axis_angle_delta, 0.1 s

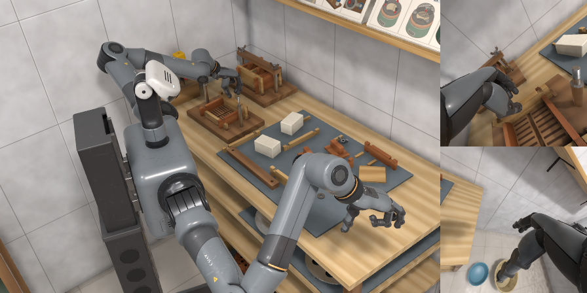R 462 -444 286, 1 -1 -100, 98 -20 1, 96, tips 17 -13 122, 29 106 123, 6 107 125, -13 40 67. L 429 550 117, 6 0 -100, -96 -29 -6, 20, tips 17 -28 124, 25 -65 124, 6 -65 124, -13 -40 66. Base. Camera -14 -1152 1163, 16 78 -60, 95 -29 -12

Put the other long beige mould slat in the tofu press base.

right position: 0.0 0.0 0.0; thumb: 0.0 0.0 0.0; ring: 0.0 0.0 0.0
left position: 1.2 -2.3 1.8; rotation: 0.04 0.00 -1.00 11.5; gripper: 2.5; thumb: 0.0 0.2 -0.1; index: 0.0 -0.3 0.0; middle: 0.0 -0.3 0.0; ring: 0.0 0.0 0.0
